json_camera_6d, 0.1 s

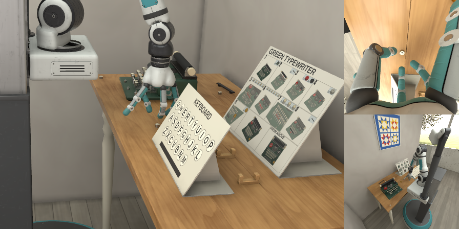R -46 -12 1629, -6 94 34, 81 25 -54, 45, tips 0 -31 147, 113 -37 129, 18 25 147, -18 25 146, -111 -36 131. Base. Camera 580, 7 -94 -33
{"arm": {"position": [-0.046, -0.012, 1.629], "rotation": [0.588, -0.239, 0.773, 0.807, 0.245, -0.538], "gripper": 0.045, "thumb": [0.000, -0.031, 0.147], "index": [0.113, -0.037, 0.129], "middle": [0.018, 0.025, 0.147], "ring": [-0.018, 0.025, 0.146], "little": [-0.111, -0.036, 0.131]}, "base": [0.000, 0.000, 0.000]}

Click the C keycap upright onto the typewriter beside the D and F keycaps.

{"arm": {"position": [-0.049, 0.010, 1.632], "rotation": [0.599, -0.222, 0.769, 0.797, 0.250, -0.549], "gripper": 0.045, "thumb": [0.000, -0.031, 0.147], "index": [0.113, -0.036, 0.129], "middle": [0.017, 0.024, 0.147], "ring": [-0.017, 0.024, 0.146], "little": [-0.113, -0.037, 0.129]}, "base": [0.000, 0.000, 0.000]}
